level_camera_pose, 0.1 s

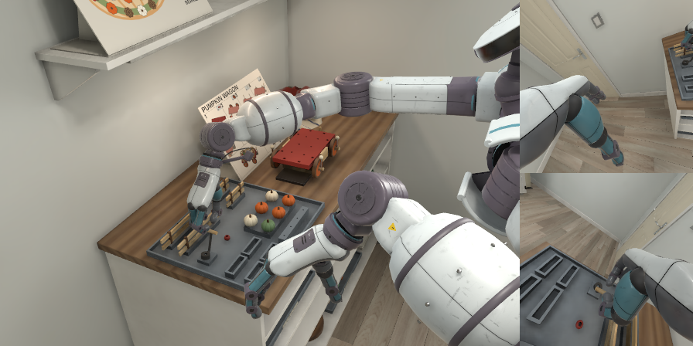R -187 799 1007, 0 100 0, -48 0 -88, 6, tips 24 39 133, 26 77 135, 9 55 93. L 28 629 575, -1 100 0, 100 1 8, 119, tips 21 14 152, 30 -130 154, 6 -130 154. Base. Camera 897, -3 53 85, 100 6 0
R453700502500600500452500412006t500500500i500500500m500500500 L507657394499600500600501508119t500500500i500500500m500500500 B500500500

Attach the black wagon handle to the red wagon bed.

R454704501500600500451500413000t500504500i500495500
